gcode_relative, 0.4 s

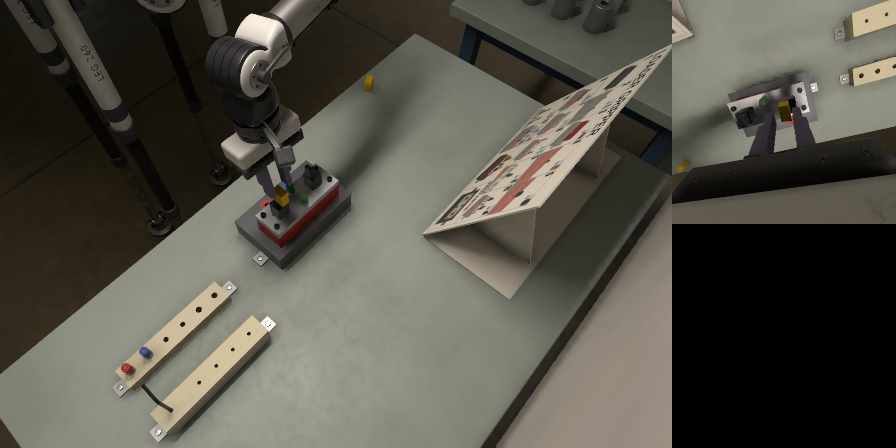R 633 -122 166, 14 -1 -99, -5 -100 0, 24. Base. Camera 1019 -389 823, -35 36 -87, 74 67 -2

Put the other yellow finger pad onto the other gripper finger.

G91 G1 X-7.1 Y22.9 Z18.1 A-0.1 B0.4 C7.3 S42.8
